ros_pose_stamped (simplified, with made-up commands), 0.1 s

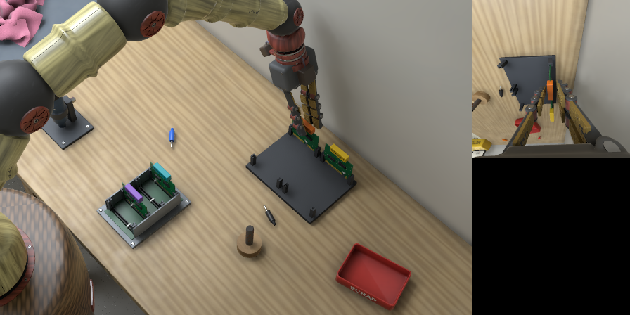R 691 314 94, 20 -29 -93, 82 58 0, 26. Camera 383 -668 1483, 9 55 -83, 99 -14 1
pose: {position: {x: 0.6907, y: 0.3144, z: 0.0943}, orientation: {x: 0.452, y: 0.874, z: -0.084, w: 0.160}}
gripper: {position: 0.0257}

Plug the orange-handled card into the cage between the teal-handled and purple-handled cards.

pose: {position: {x: 0.6905, y: 0.3136, z: 0.0902}, orientation: {x: 0.451, y: 0.874, z: -0.082, w: 0.161}}
